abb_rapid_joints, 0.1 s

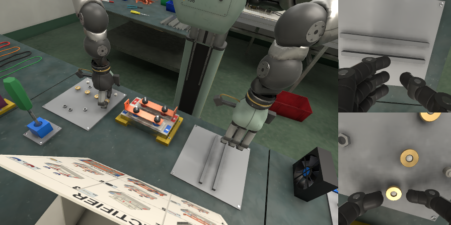R joints 101 33 -124 100 -61 4 -50, 521 -198 15, 0 0 -100, -90 -43 0, 28, tips 0 -23 129, 23 103 129, 0 22 131, -23 102 129. L joints 111 47 -118 104 -74 11 148, 525 281 119, 0 -1 -100, -100 -5 0, 13, tips 0 16 145, 23 -15 146, 0 -15 147, -23 -15 147. Torso joints 726. Base. Camera 903 200 517, -66 -23 -72, -44 89 12
T_ROB_R: MoveAbsJ [100.9,33.1,-124.2,100.4,-60.5,4.0,-49.7], vmax, fine, tool0;
T_ROB_R: g_MoveTo 27.5;
T_ROB_R: Set_thumb [0.0,-23.3,128.6];
T_ROB_R: Set_index [23.0,102.8,128.9];
T_ROB_R: Set_middle [0.0,22.0,130.6];
T_ROB_R: Set_ring [-23.0,102.2,129.1];
T_ROB_L: MoveAbsJ [110.7,46.8,-117.9,103.7,-74.2,10.9,147.5], vmax, fine, tool0;
T_ROB_L: g_MoveTo 13.4;
T_ROB_L: Set_thumb [0.0,16.4,144.6];
T_ROB_L: Set_index [23.0,-14.8,146.4];
T_ROB_L: Set_middle [0.0,-14.7,146.5];
T_ROB_L: Set_ring [-23.0,-14.7,146.5];
Set_torso [726.1];
Set_base [0.0,0.0,0.0];

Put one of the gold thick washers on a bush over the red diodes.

T_ROB_R: g_MoveTo 22.5;
T_ROB_R: Set_thumb [0.0,-19.8,128.6];
T_ROB_R: Set_index [23.0,102.9,128.8];
T_ROB_R: Set_middle [0.0,18.4,130.6];
T_ROB_R: Set_ring [-23.0,102.0,129.2];
T_ROB_L: g_MoveTo 14.4;
T_ROB_L: Set_thumb [0.0,17.1,144.9];
T_ROB_L: Set_index [23.0,-15.2,146.6];
T_ROB_L: Set_middle [0.0,-14.9,146.8];
T_ROB_L: Set_ring [-23.0,-14.8,146.7];
Set_base [0.0,0.1,0.0];
